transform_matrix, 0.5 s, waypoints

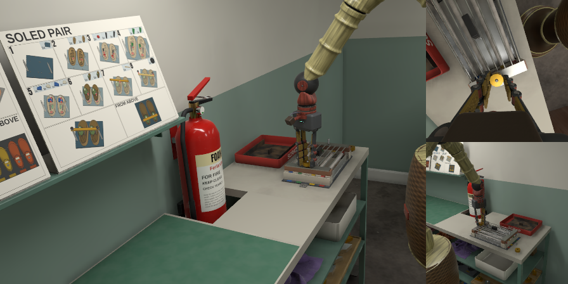R 507 -138 82, 0 0 -100, -77 64 0, 31. Base. Camera 462 1263 645, 25 -91 -32, -97 -23 -9
matrix: -0.639 -0.769 0.005 0.507 -0.769 0.639 0.005 -0.138 -0.007 0.000 -1.000 0.082; gripper: 0.031
base: 0.000 0.000 0.000

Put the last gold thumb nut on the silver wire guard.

matrix: -0.639 -0.770 0.004 0.507 -0.770 0.639 0.005 -0.138 -0.006 0.000 -1.000 0.082; gripper: 0.045
